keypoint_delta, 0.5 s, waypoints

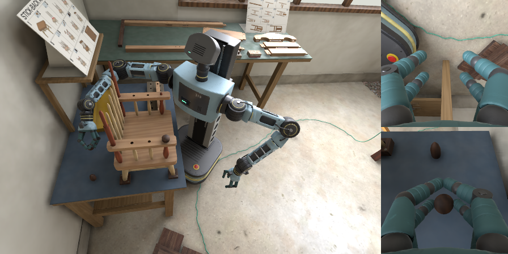R -466 892 558, 11 64 -76, -99 -1 -15, 0, tips 19 -8 130, 19 5 130, -19 20 131, -19 -22 131. L 344 1151 504, -20 98 -4, 18 0 -98, 50, tips 19 33 131, 19 -33 131, -19 -33 131, -19 33 131. Base. Camera 1595, 7 77 63, 100 -9 0

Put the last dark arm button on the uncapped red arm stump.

R582435681527501509520501502t500502499i500498499m500495499r500505499 L500500500499500504501500495t500500500i500500500m500500500r500500500 B500500500
